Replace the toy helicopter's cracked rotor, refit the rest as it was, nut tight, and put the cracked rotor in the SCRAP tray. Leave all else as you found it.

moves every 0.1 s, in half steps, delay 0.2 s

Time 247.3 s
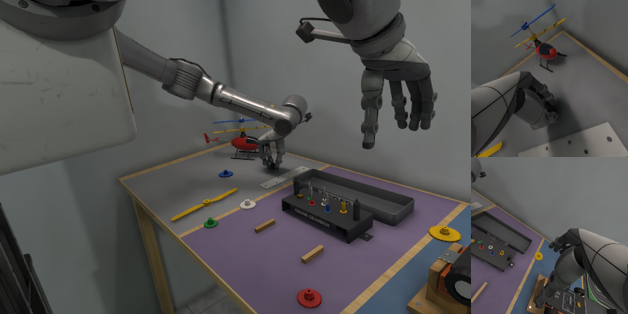C519 R556537367500600500583500555104t509490633i525612635m507613635r489613631e565478271 L522600496500600499569500428012t516464634i526438635m507436635r489453560e457516479

L498502499t500501500i500500499m500499500
L498500499i500499500
Lm500499500
Lt500501500i500499500m500499500
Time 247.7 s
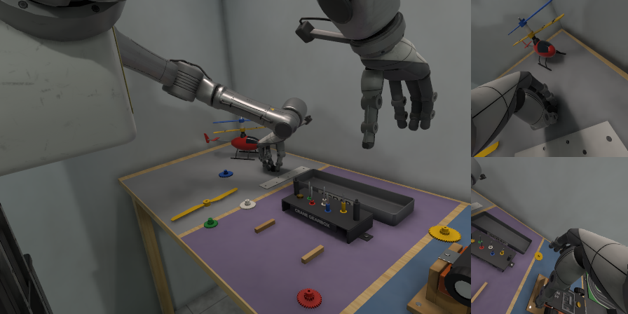C519 R556537367500600500583500555104t509490633i525612635m507613635r489613631e565478271 L522601496500600499569499428014t516466634i527437635m507435635r489453560e457517478

Lt500503500i500497500m500497500
Lt499507500i500490500m500492500r500501503
Lt498510500i499488500m500492500r500503507
L497500500t498509500i499490500r500503507
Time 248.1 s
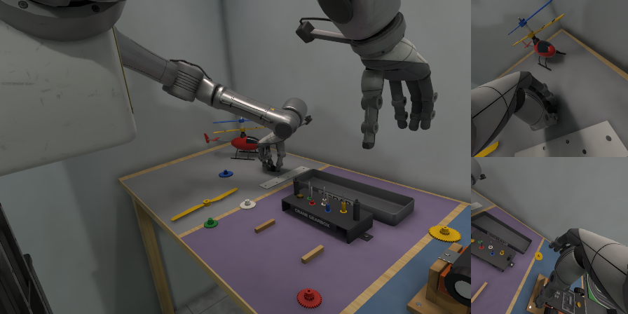C519 R556537367500600500583500555104t509490633i525612635m507613635r489613631e565478271 L522601496500600499569500428018t516468634i526434635m507432635r489453560e457517478

Lt499504500i499493500r500502507
L497500500t500501500
Lt500497500r500500503
hold
